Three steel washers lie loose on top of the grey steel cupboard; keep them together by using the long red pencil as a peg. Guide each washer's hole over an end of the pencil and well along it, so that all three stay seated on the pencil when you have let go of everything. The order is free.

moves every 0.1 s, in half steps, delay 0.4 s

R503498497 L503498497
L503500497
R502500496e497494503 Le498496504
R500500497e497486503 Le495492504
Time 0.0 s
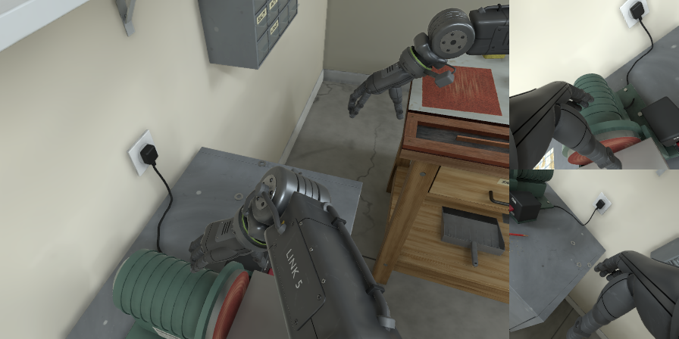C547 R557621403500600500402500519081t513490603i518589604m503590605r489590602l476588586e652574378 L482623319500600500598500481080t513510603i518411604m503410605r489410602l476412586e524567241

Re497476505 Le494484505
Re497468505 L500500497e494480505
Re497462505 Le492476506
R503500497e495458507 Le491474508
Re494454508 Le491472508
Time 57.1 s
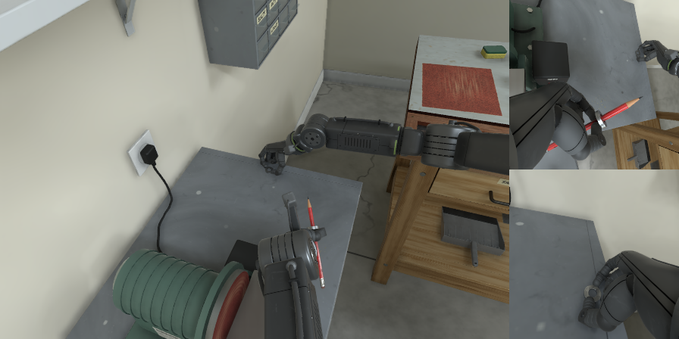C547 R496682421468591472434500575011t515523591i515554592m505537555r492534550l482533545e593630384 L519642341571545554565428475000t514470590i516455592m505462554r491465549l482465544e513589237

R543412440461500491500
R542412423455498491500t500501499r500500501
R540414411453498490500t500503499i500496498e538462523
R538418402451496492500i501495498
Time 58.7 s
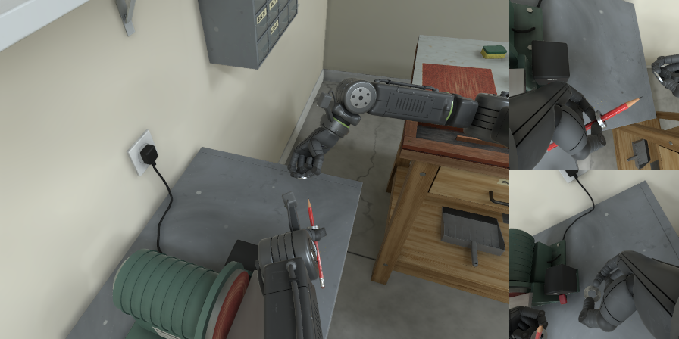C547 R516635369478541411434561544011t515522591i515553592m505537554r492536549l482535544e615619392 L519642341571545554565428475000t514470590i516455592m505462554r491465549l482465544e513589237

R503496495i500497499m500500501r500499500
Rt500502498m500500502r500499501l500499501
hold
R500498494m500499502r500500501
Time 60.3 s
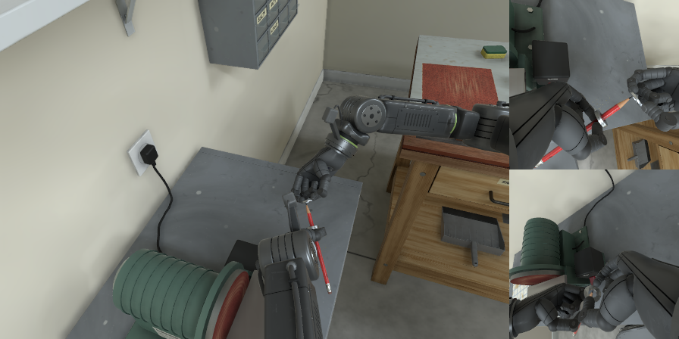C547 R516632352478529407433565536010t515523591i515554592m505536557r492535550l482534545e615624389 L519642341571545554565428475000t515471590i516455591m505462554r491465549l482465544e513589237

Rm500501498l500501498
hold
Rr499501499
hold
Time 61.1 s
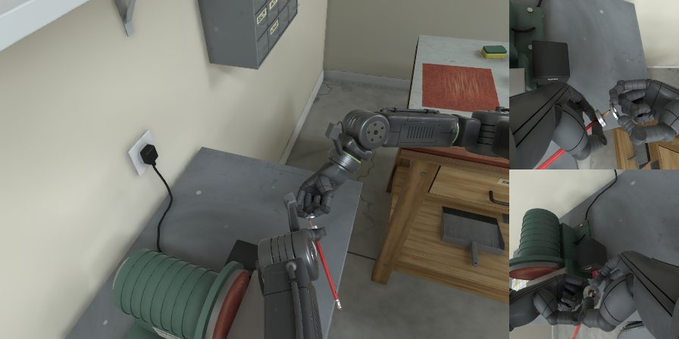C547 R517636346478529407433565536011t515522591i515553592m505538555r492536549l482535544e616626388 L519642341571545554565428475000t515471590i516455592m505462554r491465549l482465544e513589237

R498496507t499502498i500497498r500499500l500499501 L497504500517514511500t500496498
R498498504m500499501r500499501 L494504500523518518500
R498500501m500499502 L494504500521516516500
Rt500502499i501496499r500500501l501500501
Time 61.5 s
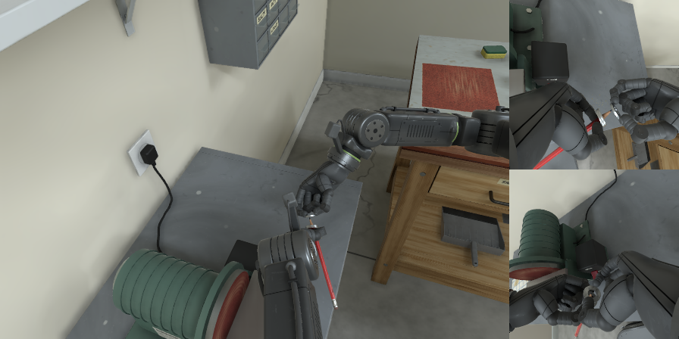C547 R517636347478529407433566536011t515522591i515553592m505538555r491536549l482535544e616626388 L519642341571545554565429473000t516471590i516455591m505462554r491465549l482465544e513589237

hold
hold
hold
R500498494
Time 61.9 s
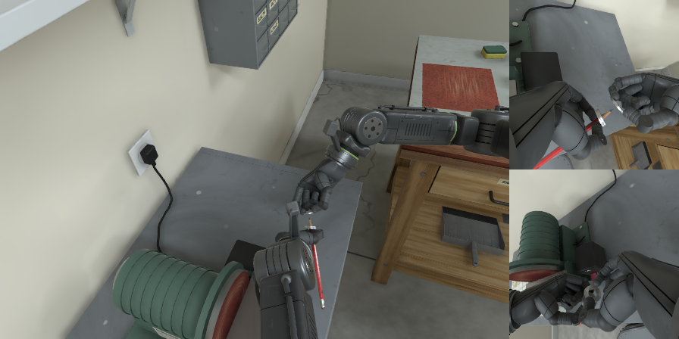C547 R516636348478529407433566536010t515523591i515554592m505537556r491535549l482534545e615626388 L518642342573544553567438459000t515470590i516455591m505462554r491465549l482465544e513594235

R501498492
R501500489
R502502487
R502506487
R504506489
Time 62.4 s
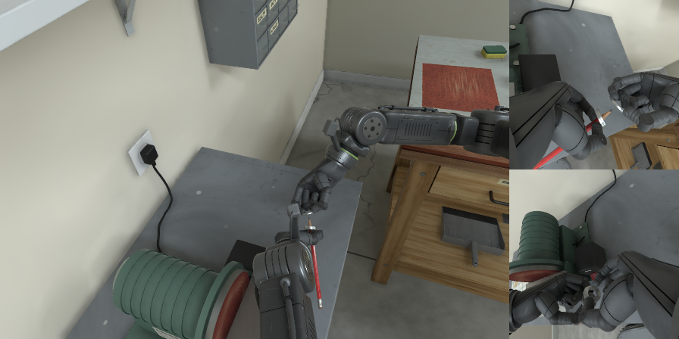C547 R516636348478529407433566536010t515522591i515554592m505537557r491535550l482534545e615626388 L518642342573544553568440458000t515470590i516455591m505462554r491465549l482465544e513595235

hold
hold
hold
R502502493
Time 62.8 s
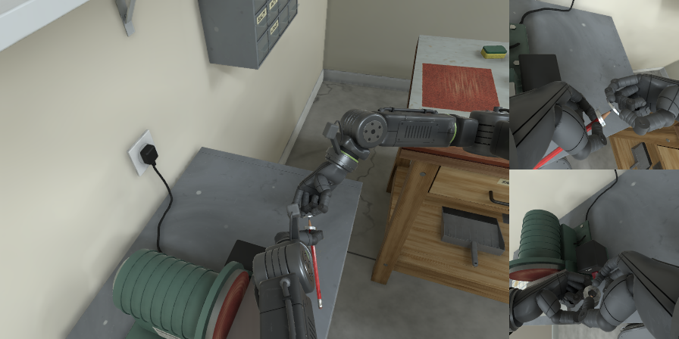C547 R516636346478528407433565536010t515522591i515554592m505537557r491535550l482534545e615626388 L518643342573544553568440458000t515470590i516455591m505462554r491465549l482465544e513595234

R502504490
R502506487
R504506486
hold
hold
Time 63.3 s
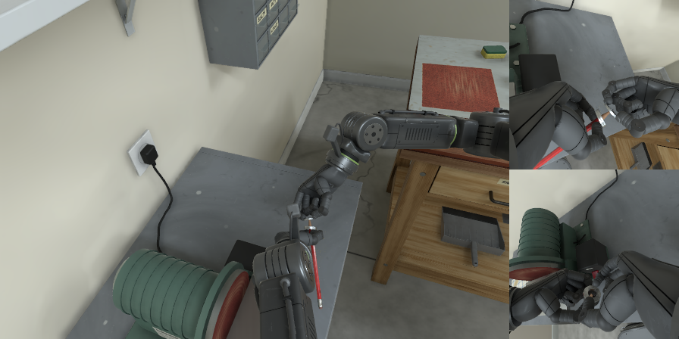C547 R516637345478529407433566536010t515522591i515554592m505537557r491535550l482534545e615627388 L518642342573544553568440458000t515470590i516455591m505462554r491465549l482465544e513595235

R502500496
hold
hold
hold
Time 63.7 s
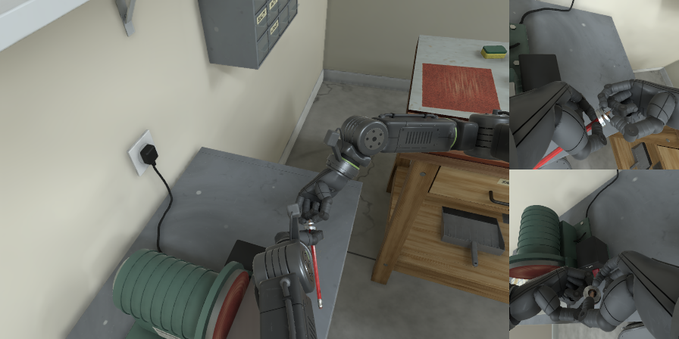C547 R516638344478529407433566536010t515522591i515554592m505537557r491535550l482534545e615628387 L518642342573544553568440458000t515470590i516455591m505462554r491465549l482465544e513595235

Rt500501499i500498499
Rt501500500i500499500
Rt500499500i500501500
Rt500498500i500502500
Rt499497500i500503500
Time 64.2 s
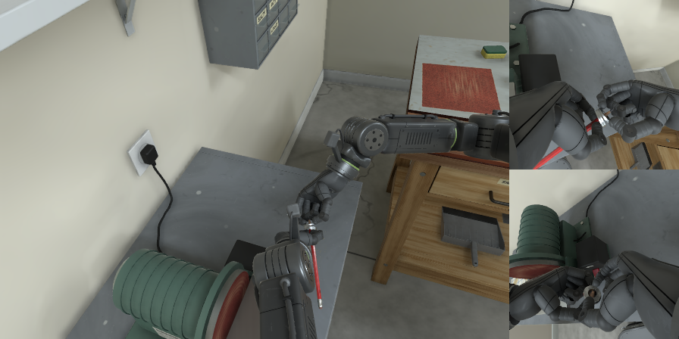C547 R516639343478529407433566536010t515522591i515554592m505537557r491535550l482534545e615628387 L518643342573544553568440458000t515470590i516455591m505462554r491465549l482465544e513595235

Rt499492501i499509500m500500503r500500502l500500501
Rt499494500i499508499m500500504l500499502
Rt499497499i499506499m500500504l500498503
Rm500500503r500500502
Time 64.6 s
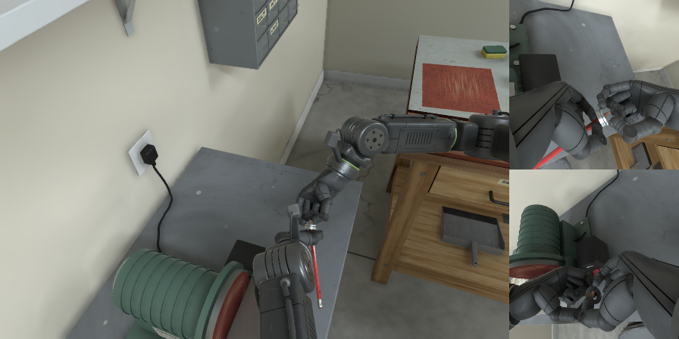C547 R516639343478529407433566536011t515522591i515554592m505537557r491535550l482534545e615628387 L518643342573544553568440458000t515470590i516455591m505462554r491465549l482465544e513595235

Rl500500501
R507502502r500500502l500500501
R518508509m500500501
R528514518l500500501
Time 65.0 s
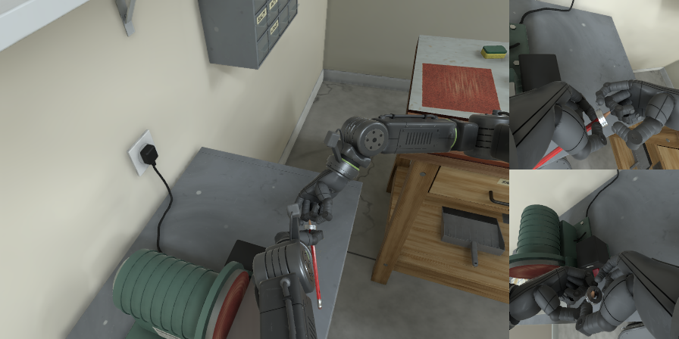C547 R516639343478529407433566536022t514515591i514563591m505536561r491535552l482533548e615628387 L518643342573544553568440458000t515470590i516455591m505462554r491465549l482465544e513595235

R535514526r500499501
R531510524
R520506514l501500501
hold
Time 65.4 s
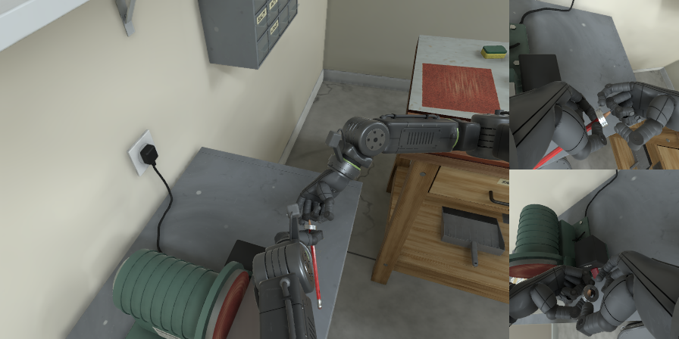C547 R517639344478528407433566536022t514516590i514563591m505536562r491535554l482532549e616628387 L518643342573544553568440458000t515470590i516455591m505462554r491465549l482465544e513595235

Rr500500501
hold
hold
L501490502506496498500
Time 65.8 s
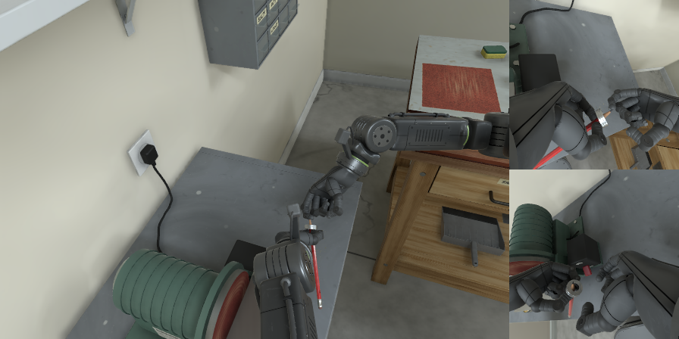C547 R522641348478528407433565536022t514516590i514563591m505536562r491534555l482532550e622627386 L518642342573544553568440458000t515470590i516455591m505462554r491465549l482465544e513595235

L496480508510492494500
L491466518516486491500
L484454527519480489500t499496498i500503499
L474438535521478488500
L465424542517478489500
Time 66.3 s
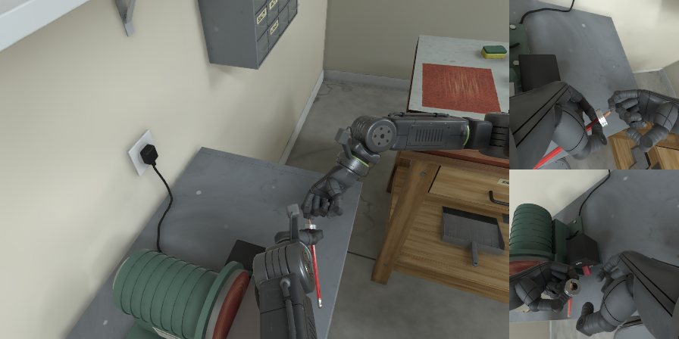C547 R522642348478528407433566536022t514516590i514563591m505536562r491534556l482532550e622627386 L518642342572543554568440458000t515470590i516455591m505462554r491465549l482465544e513595234

L457418545506484495500e505466537
L454420542494492502500e508454556
L462436532488498508500
L474456519488502508500
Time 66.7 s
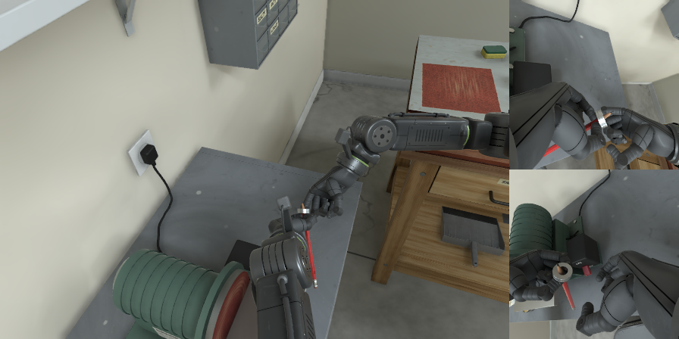C547 R522642348478529407433566536022t514516590i514563591m505536562r491534556l482532550e622627386 L514633348568532566568440459000t514470590i516455592m505462554r491465549l482465544e513595235

L486476509491502505500
Rt500502500i500497500 L494488500
R502496496505498506500m500500499r500500499l500500499
R503496497510496512500i500498500m500501500r500499500l500501500
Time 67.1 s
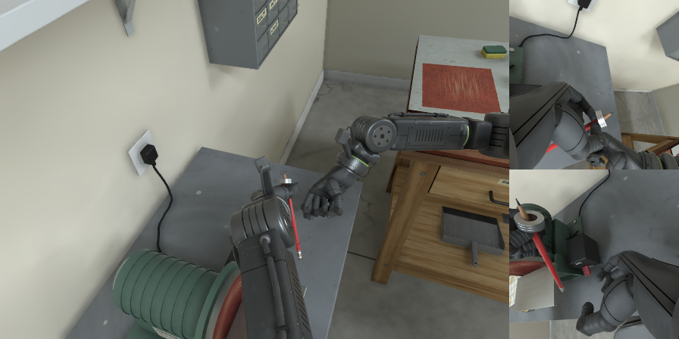C547 R522642348478528407433566536022t514516590i514563591m505536562r491534556l482532550e622627386 L507621355565534568570439463000t514470590i516455592m505462554r491465549l482465544e514589242

R503494497520494520500t500504500i500495500m500501500
R505492496526492528500m500500501
R505490496530490532500i500495500 Lt501497499i501504498
R505490496530490535500t500503500i500498500r500501500
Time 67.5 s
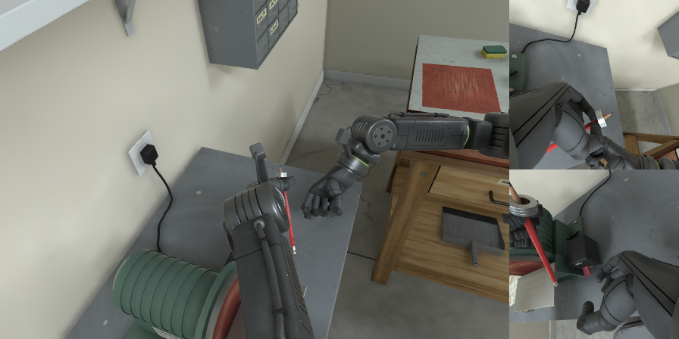C547 R522641348478530407432564536019t514517590i514561591m505536562r491534555l482532550e622627386 L505620356565537566571439465000t514470590i516455592m505462554r491465549l482465544e515587245

R505490496530490535500
R505488496530492535500t500499500i500499500m500500499
R506490495531492537500t500501499i500496499m500500498r500500498l500500499
R505490493531492537500t500499500i500499500m500500499r500500499l500499500
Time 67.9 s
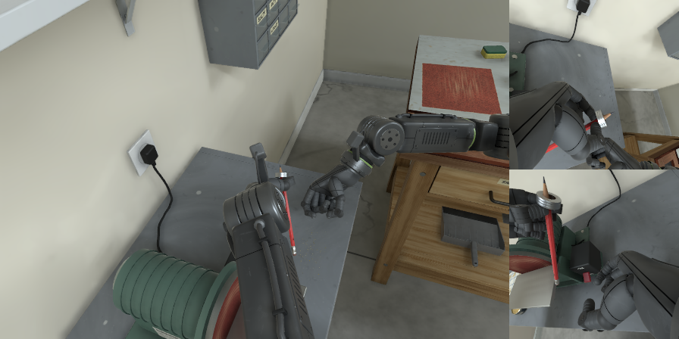C547 R522641348477540411422547541013t514521590i514556592m505537563r491533556l482533550e625627386 L505620356565537566571439465000t514470590i516455592m505462554r491465549l482465544e515587245

R505490493531494537500t500503499i500497499l500500499
R503490495531494537500t501501500i500502500m500500501r500500501l500499500
R503490495531494537500
R505490493531494537500
